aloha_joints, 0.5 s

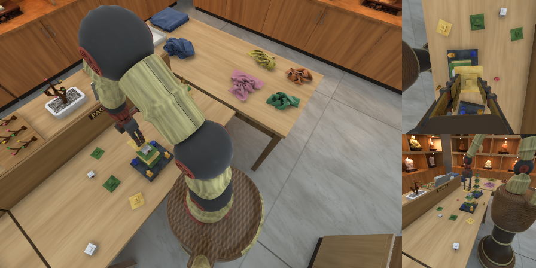R joints 15 8 35 107 0 30 -94, 475 -122 1031, 0 0 -100, 98 -20 0, 42. Torso joints 358. Base. Camera 5 130 1832, 21 -45 -87, -90 -43 0
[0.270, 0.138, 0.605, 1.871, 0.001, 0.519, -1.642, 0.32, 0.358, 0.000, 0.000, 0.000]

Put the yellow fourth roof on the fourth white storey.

[0.280, 0.111, 0.641, 1.931, 0.001, 0.465, -1.643, 0.25, 0.358, 0.000, 0.000, 0.000]
